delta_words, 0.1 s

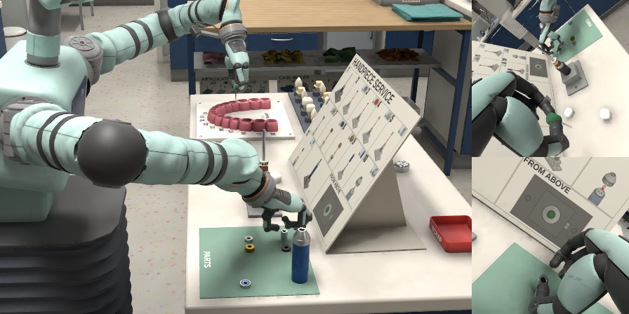R 94 621 1058, 2 97 24, 100 -3 5, 14, tips 14 21 91, 14 58 91, 6 36 62. L 2 458 1411, 0 100 0, -40 0 92, 4, tips 15 -27 90, 16 -48 92, 5 -38 54. Base. Camera 642, 0 40 91, 100 0 0

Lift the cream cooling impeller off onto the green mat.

R left 8 up 27 away 18 tipaway 0 open 1t499499499i499502500m500500501 L right 0 tipaway 0 close 4t500497499i500504498m500500500 B500500500
